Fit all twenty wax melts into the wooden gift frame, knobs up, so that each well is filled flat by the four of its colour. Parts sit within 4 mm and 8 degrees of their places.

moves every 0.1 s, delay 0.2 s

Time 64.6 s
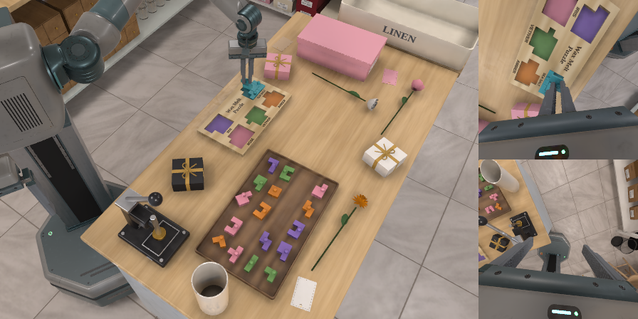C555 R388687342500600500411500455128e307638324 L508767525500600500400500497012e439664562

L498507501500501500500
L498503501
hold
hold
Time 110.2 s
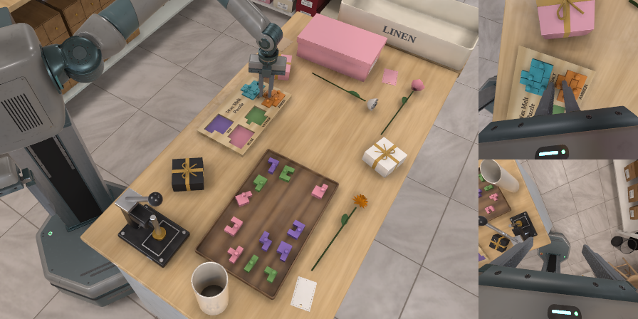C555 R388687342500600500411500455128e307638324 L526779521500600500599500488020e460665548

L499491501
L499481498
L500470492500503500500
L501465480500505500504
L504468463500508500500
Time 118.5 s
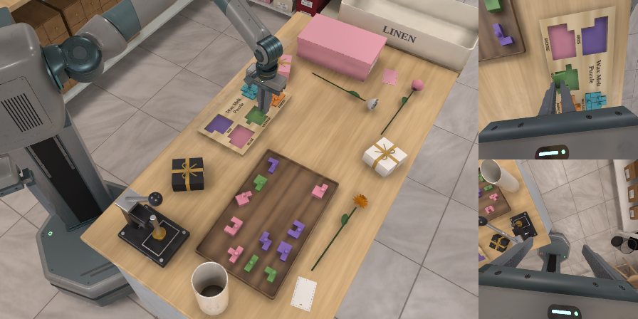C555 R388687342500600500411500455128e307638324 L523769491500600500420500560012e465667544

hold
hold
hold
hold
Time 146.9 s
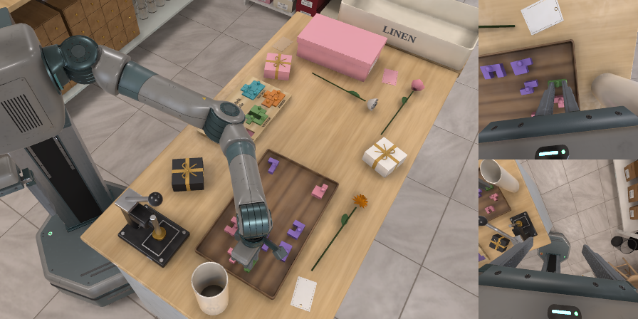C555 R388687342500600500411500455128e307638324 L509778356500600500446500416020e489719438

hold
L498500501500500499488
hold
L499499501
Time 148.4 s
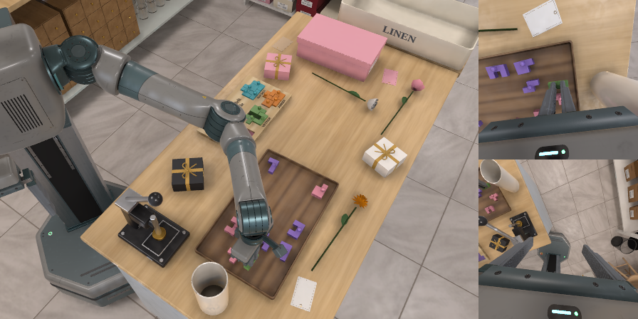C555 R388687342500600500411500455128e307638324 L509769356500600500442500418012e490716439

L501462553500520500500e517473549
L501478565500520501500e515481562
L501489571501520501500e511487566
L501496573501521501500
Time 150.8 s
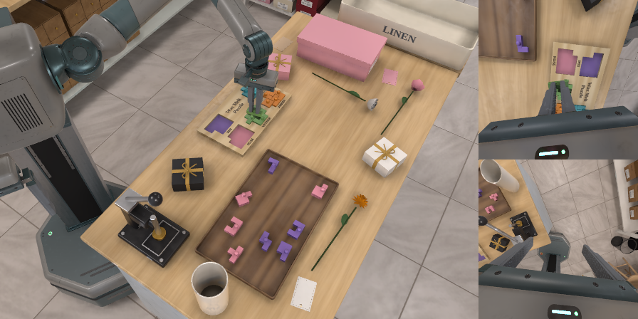C555 R388687342500600500411500455128e307638324 L514756486500600499407500538012e461662547

L500532525501513500500
L499531514500510499500
L499527507500507499500
L498520503
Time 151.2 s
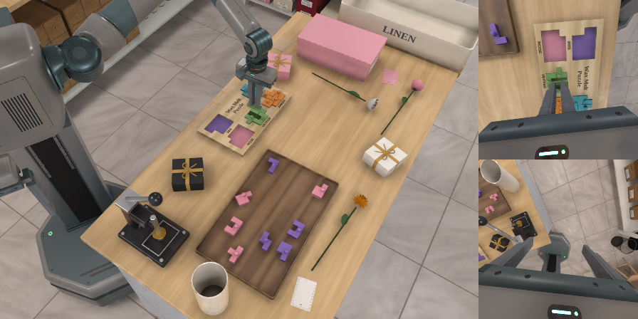C555 R388687342500600500411500455128e307638324 L515766496500600500414500551012e459662549

L498513501
hold
L499502500
hold
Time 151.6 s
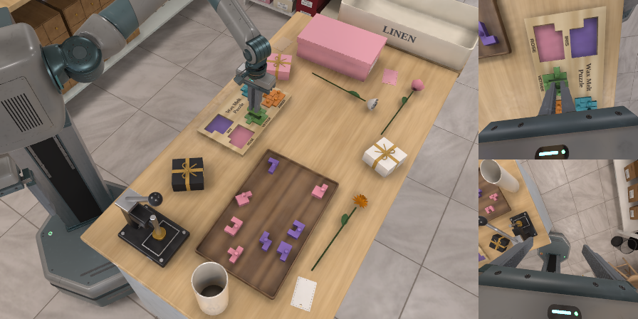C555 R388687342500600500411500455128e307638324 L515772496500600500416500554012e460664548

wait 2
L499500501
L499503501
L499505501500501500500
L499506501
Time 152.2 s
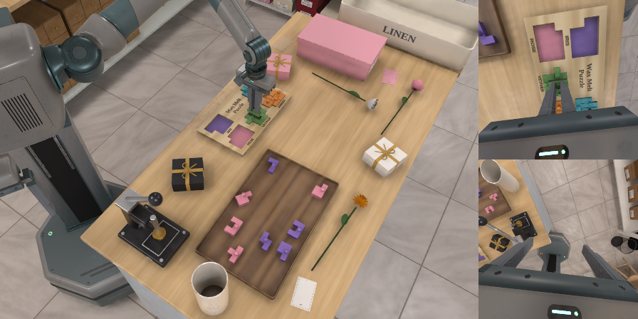C555 R388687342500600500411500455128e307638324 L515772496500600500416500554012e460664548

L499506501
L499506501
L499506500
L499506500
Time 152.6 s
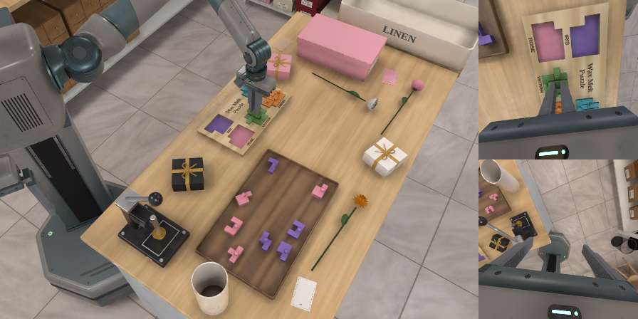C555 R388687342500600500411500455128e307638324 L515775496500600500416500555012e461665547

L498506500
L498507501
L498507501
L499505501
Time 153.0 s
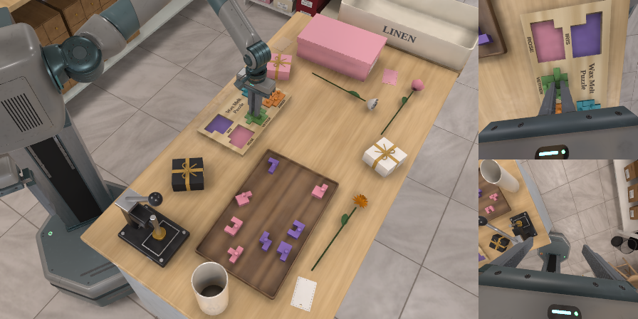C555 R388687342500600500411500455128e307638324 L515777496500600500416500555012e462665547

L499503500
hold
hold
L499500500500500500510
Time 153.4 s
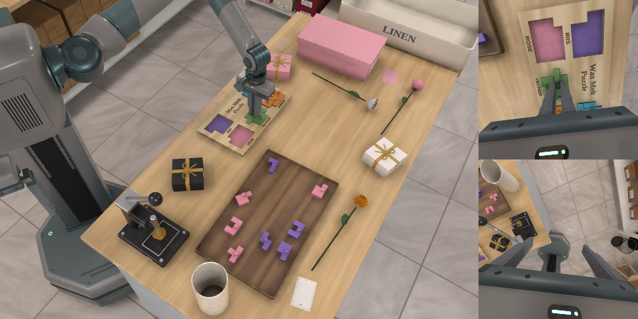C555 R388687342500600500411500455128e307638324 L515779496500600500416500555012e462666546

L499500500500500500508
hold
L499495501
L499487501
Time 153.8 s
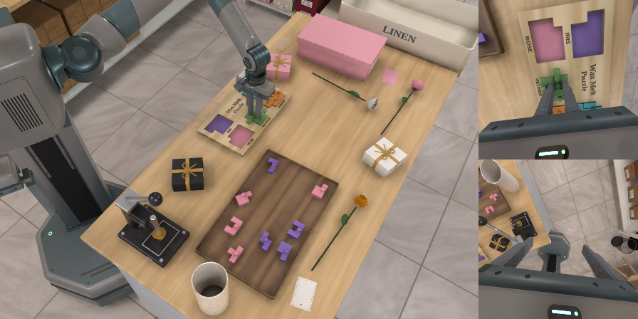C555 R388687342500600500411500455128e307638324 L515779496500600500416500555020e462666546

L500475495
L502465486500500500505
L506465470
L511472452
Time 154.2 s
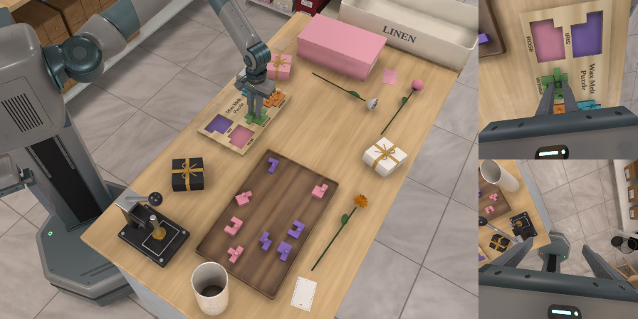C555 R388687342500600500411500455128e307638324 L515775496500600500416500555020e461664547

L516483438
L518492431
L519496428
L518498428
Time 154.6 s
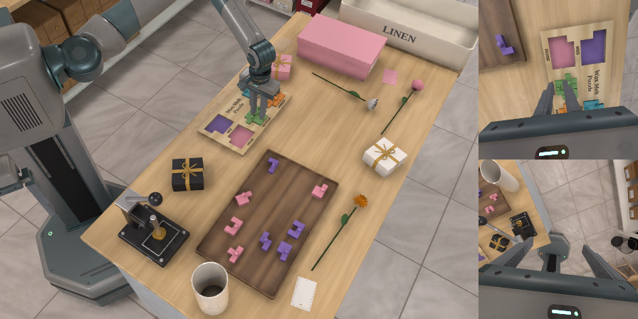C555 R388687342500600500411500455128e307638324 L519766481500600500416500555025e470668539

L517498428
L517499427
L517499427
L518499427
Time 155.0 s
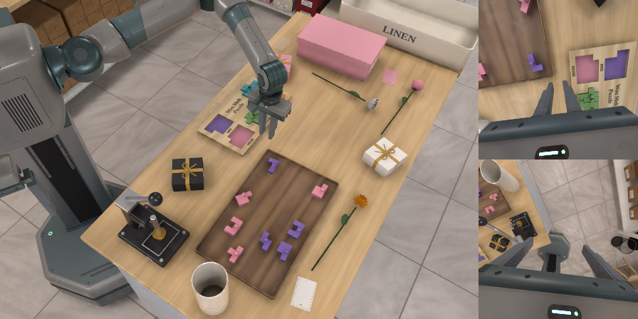C555 R388687342500600500411500455128e307638324 L526766457499600500416499555025e483679525

L518499427
L518499427
L518499427
L518498427
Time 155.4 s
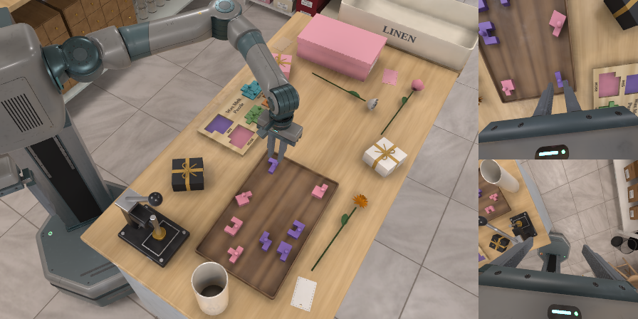C555 R388687342500600500411500455128e307638324 L532766434499600500416499555025e492693506

L517498428
L517498428
L516499432
L516500436
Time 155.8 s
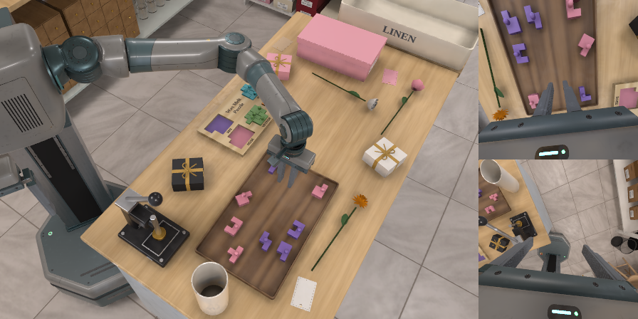C555 R388687342500600500411500455128e307638324 L538766410499600500416499555025e497704481

L514503444
L512507452
L509512465
L506517477
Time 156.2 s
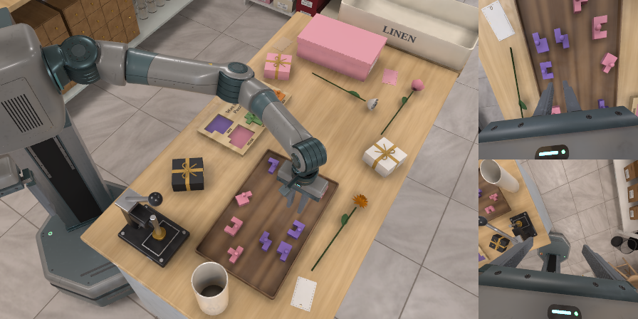C555 R388687342500600500411500455128e307638324 L544767390499600500416499555025e496707458

L503517488
L501514495
L499509499
hold
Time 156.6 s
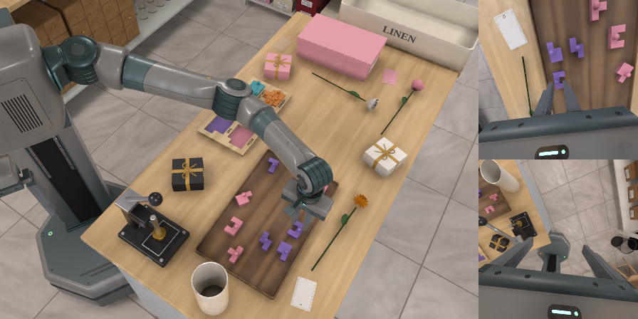C555 R388687342500600500411500455128e307638324 L546772382499600500416499555025e495709450

hold
hold
hold
L499502501
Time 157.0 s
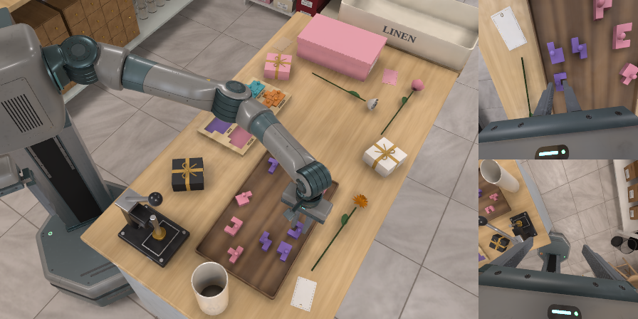C555 R388687342500600500411500455128e307638324 L546774382500600500416500555025e495710450

L499507501500500500495
L499511501
L499512501
L499509501
L498506501
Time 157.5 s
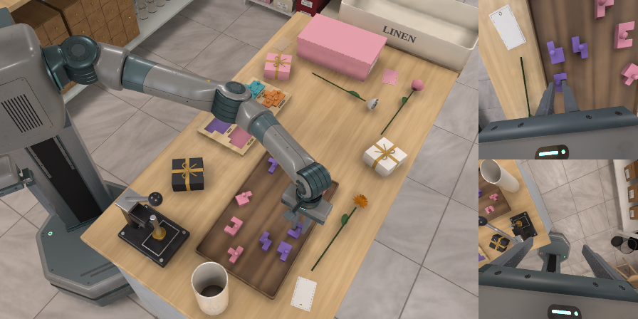C555 R388687342500600500411500455128e307638324 L546777382500600500416500555020e494711450

hold
L498500500500500500488
hold
hold
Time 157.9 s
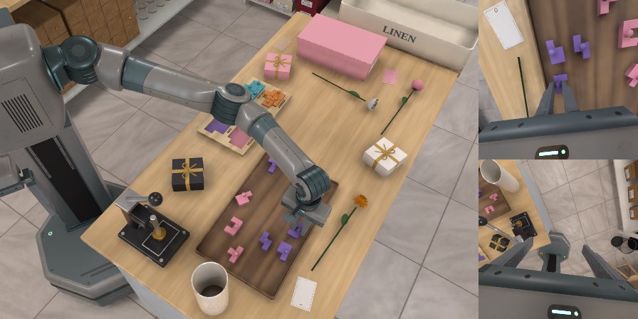C555 R388687342500600500411500455128e307638324 L546779382500600500416500555020e494712450

hold
L498498501500500499495
hold
hold
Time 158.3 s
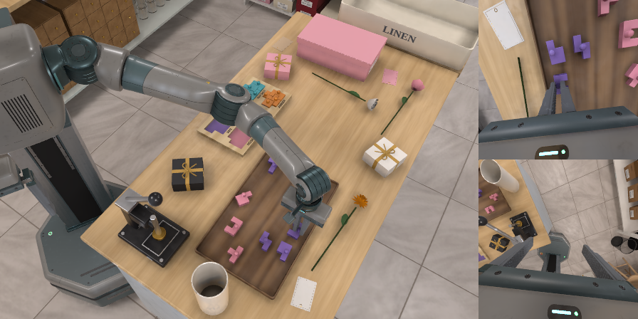C555 R388687342500600500411500455128e307638324 L546779382500600500416500555012e494712450

hold
L499492501
L499484501
L498470501500497500500
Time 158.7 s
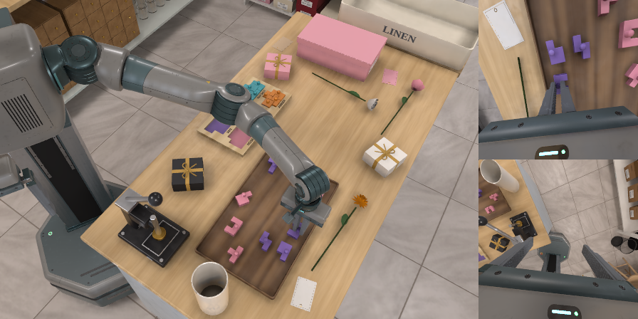C555 R388687342500600500411500455128e307638324 L546779382500600500416500555012e494712450

L497459503500494500500
L493448511500488500500
L487444521500483500500
L479452537500479500500
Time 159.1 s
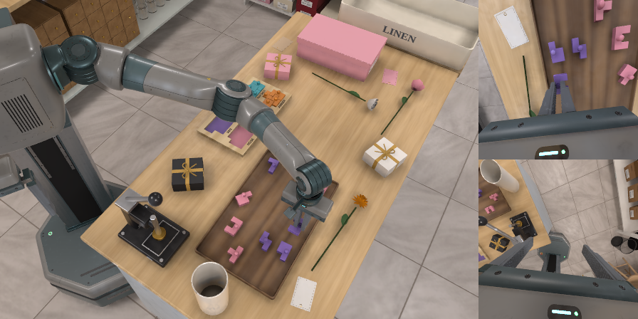C555 R388687342500600500411500455128e307638324 L546768383501600500413500550012e495708452

L473465551500478501500
L468480561500477501500
L465490566500477501500e499488577
L464496567500476501500e495482578
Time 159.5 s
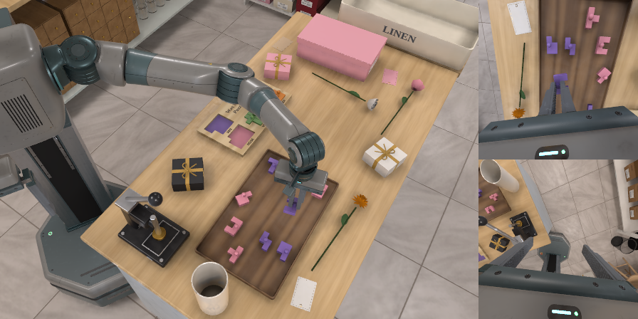C555 R388687342500600500411500455128e307638324 L539756396501600500404501528012e497705470

L463498568500476501500
L463499568500476502500
L463499568500476502500
L463499568500476502500
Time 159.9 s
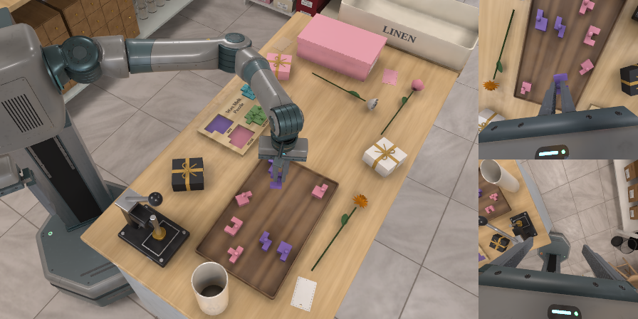C555 R388687342500600500411500455128e307638324 L528755417502600500400502502012e495697496

L463499568500476501500
L463499568500476501500
L463499567500477501500
L463499567500477501500e460451553
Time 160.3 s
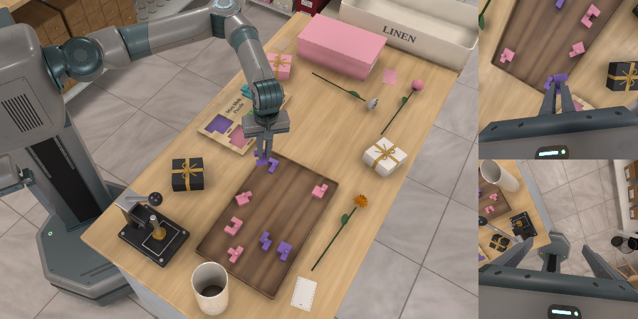C555 R388687342500600500411500455128e307638324 L517755439501600500403501476012e486682519

L463498567500476501500e456456551
L463498568500476501500
L463499568500476501500
L464500567500477501500
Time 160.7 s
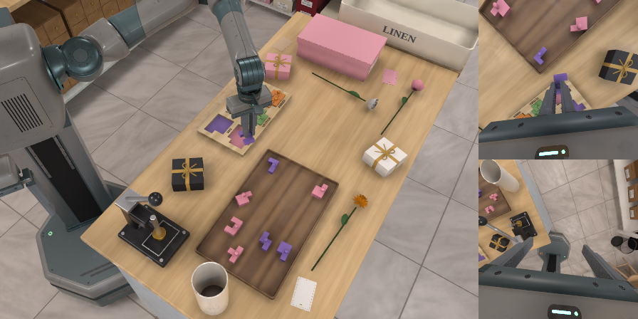C555 R388687342500600500411500455128e307638324 L506755460501600500412501452012e472666536

L465502564500477501500
L468510558500478500500e454477530
L473519550500480500500e464487523
L480528537500483500500
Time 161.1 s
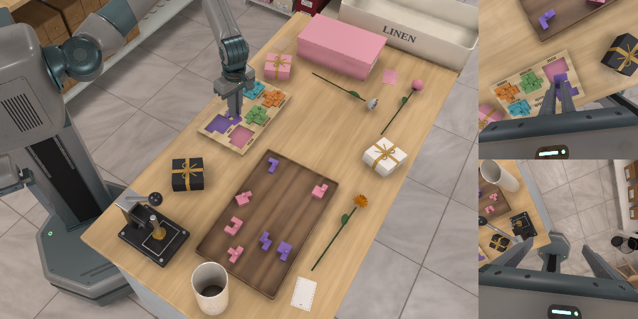C555 R388687342500600500411500455128e307638324 L495756481500600500427500431012e455655548

L486533525500485500500
L492532514500488500500
L495528507501492500500
L497521503
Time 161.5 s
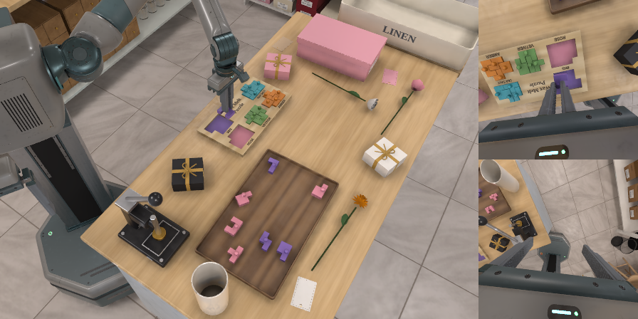C555 R388687342500600500411500455128e307638324 L490766491500600500441500419012e450654552

L498514502500498500500
hold
L499503501
hold
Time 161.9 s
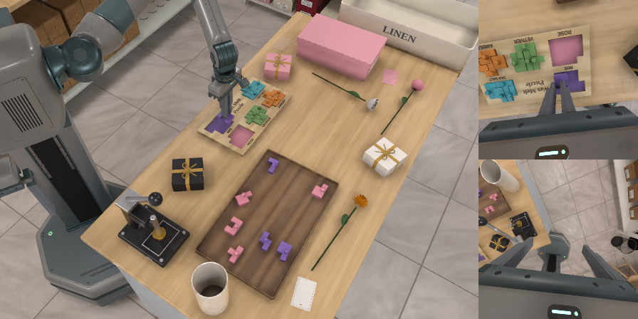C555 R388687342500600500411500455128e307638324 L490772491500600500444500417012e452656551

hold
L499499500
hold
L498500500
L498502501
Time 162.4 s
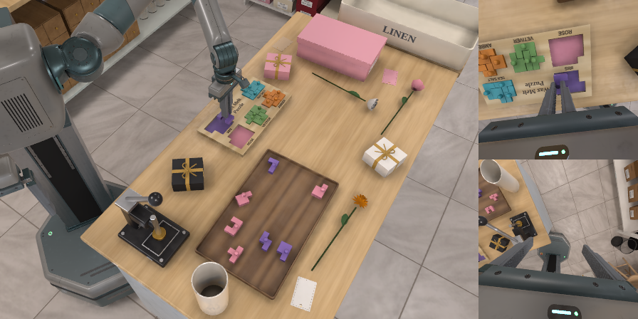C555 R388687342500600500411500455128e307638324 L490772491500600500444500417012e453656551

L498504501
L499506501
L499506500
L499507500
L499506501
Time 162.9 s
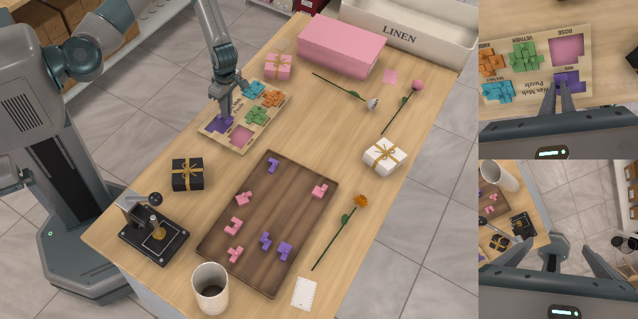C555 R388687342500600500411500455128e307638324 L490774492500600500444500417012e454656550

L499506501
L499506501
L498507500
L498507500
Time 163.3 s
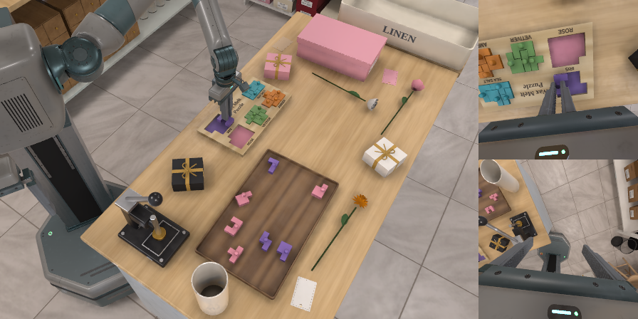C555 R388687342500600500411500455128e307638324 L490777492500600500444500417012e455657550

L499506500
hold
hold
L499500500
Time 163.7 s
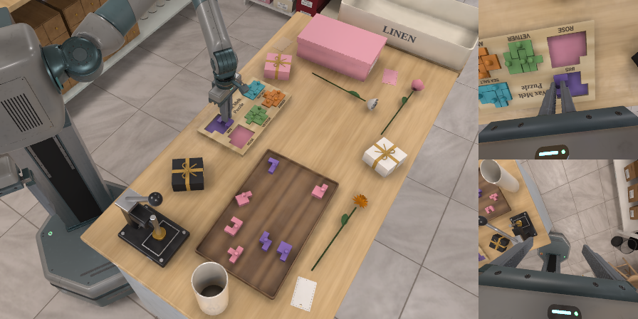C555 R388687342500600500411500455128e307638324 L490779492500600500444500417012e456658549

hold
hold
L499500500500500500510
L499500500500500500508
hold
